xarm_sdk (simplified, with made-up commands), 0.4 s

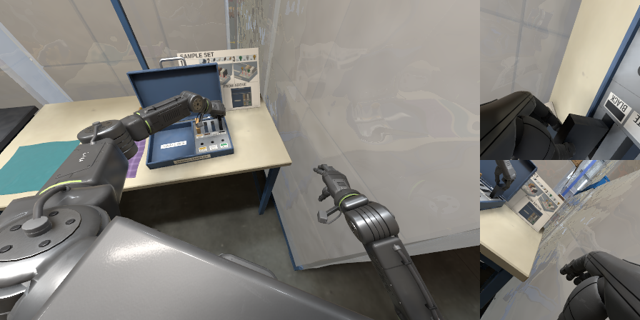R 447 -141 937, 37 11 -92, 87 31 39, 81, tips 13 -10 103, 18 89 104, 3 90 105, -11 90 102, -24 88 86. L 686 329 914, 47 29 -84, -56 83 -3, 4, tips 14 -29 104, 14 -52 105, 6 -38 53, -9 -36 47, -18 -35 43. Base. Head 19 53. Camera 123 25 1412, 56 19 -80, 33 -95 0
right.set_servo_cartesian([446.9, -140.6, 937.4, 157.1, 1.0, 109.5])
right.set_gripper_position(850)
right.move_thumb(12.7, -10.4, 103.3)
right.move_index(17.7, 89.0, 104.3)
right.move_middle(3.3, 89.6, 105.3)
right.move_ring(-10.5, 90.0, 102.2)
right.move_little(-23.7, 87.9, 85.7)
left.set_servo_cartesian([686.5, 329.2, 913.9, -178.2, 33.3, -145.3])
left.set_gripper_position(38)
left.move_thumb(14.3, -28.8, 103.9)
left.move_index(13.9, -52.0, 105.1)
left.move_middle(5.8, -38.0, 52.5)
left.move_ring(-8.7, -36.1, 47.0)
left.move_little(-18.3, -35.3, 42.6)
base.move(0.0, 0.0, 0.0)
head.move(19.0, 53.4)

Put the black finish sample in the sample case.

right.set_servo_cartesian([446.8, -140.6, 937.5, 157.0, 1.0, 109.5])
right.move_thumb(12.5, -10.3, 103.3)
right.move_ring(-10.6, 89.9, 102.2)
right.move_little(-23.7, 87.8, 85.8)
left.set_servo_cartesian([687.7, 328.6, 910.0, -178.2, 22.1, -146.7])
left.set_gripper_position(0)
left.move_thumb(16.1, -43.7, 98.2)
left.move_index(15.9, -36.9, 99.4)
left.move_middle(5.8, -37.5, 53.1)
left.move_ring(-9.0, -35.6, 46.8)
left.move_little(-18.0, -35.3, 42.5)
